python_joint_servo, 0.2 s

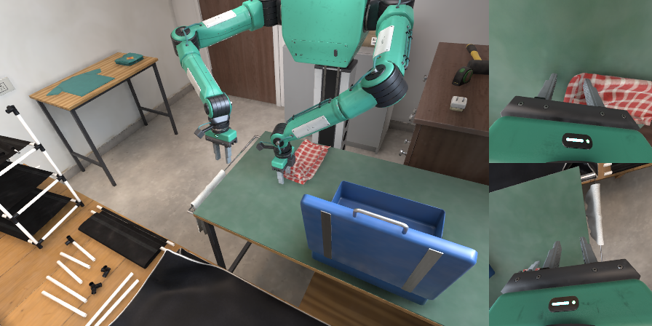R joints 85 32 -105 88 -101 68 -119, 661 -163 912, 14 1 -99, -4 -100 -1, 39. L joints 80 11 -123 87 83 -56 -9, 515 17 765, -4 1 -100, -100 -1 4, 54. Torso joints 708. Base. Camera 1303 417 1610, -61 -46 -65, -52 85 -11
right.servo_j([1.491, 0.562, -1.836, 1.533, -1.755, 1.179, -2.073])
right.gripper.move(0.039)
left.servo_j([1.401, 0.195, -2.149, 1.524, 1.441, -0.973, -0.155])
left.gripper.move(0.054)
torso.move(0.708)
base.move(0.000, 0.000, 0.000)

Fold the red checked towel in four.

left.servo_j([1.397, 0.185, -2.146, 1.517, 1.439, -0.974, -0.150])
